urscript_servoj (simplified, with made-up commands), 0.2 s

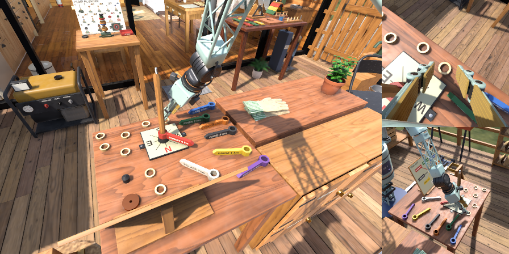R joints 10 57 92 74 21 71, 1021 -58 69, 45 27 -85, 51 -86 0, 57. Torso joints 148. Base. Camera 350 144 617, 66 -32 -68, -41 -91 3
servoj([0.1769, 0.9913, 1.6044, 1.2929, 0.3689, 1.2390])
rq_move(172)
set_torso([0.148])
set_base([0.000, 0.000, 0.0000])

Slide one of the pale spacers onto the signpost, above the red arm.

servoj([0.1709, 1.0102, 1.5905, 1.3138, 0.3646, 1.2230])
